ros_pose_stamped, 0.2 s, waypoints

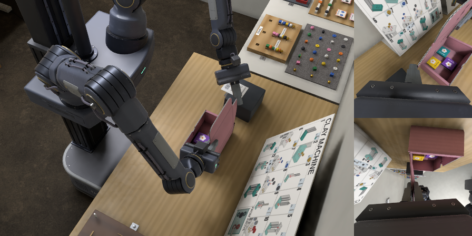R 542 -124 917, 7 91 -42, -99 0 -17, 6. L 552 78 901, 55 -49 -67, -76 -63 -17, 0. Base. Camera 704 -685 1896, -26 50 -83, 89 46 0
right_pose: {position: {x: 0.5418, y: -0.1237, z: 0.9167}, orientation: {x: -0.627, y: 0.562, z: 0.326, w: 0.430}}
right_gripper: {position: 0.0059}
left_pose: {position: {x: 0.5521, y: 0.0777, z: 0.9015}, orientation: {x: 0.811, y: -0.421, z: 0.393, w: 0.099}}
left_gripper: {position: 0.0000}
base: {forward: 0.0000, left: 0.0000, turn_left: 0.000}

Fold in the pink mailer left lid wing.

right_pose: {position: {x: 0.5423, y: -0.1226, z: 0.9158}, orientation: {x: -0.626, y: 0.564, z: 0.326, w: 0.429}}
right_gripper: {position: 0.0000}
left_pose: {position: {x: 0.5318, y: 0.0669, z: 0.9001}, orientation: {x: 0.811, y: -0.421, z: 0.393, w: 0.101}}
left_gripper: {position: 0.0005}
base: {forward: -0.0001, left: 0.0000, turn_left: 0.000}
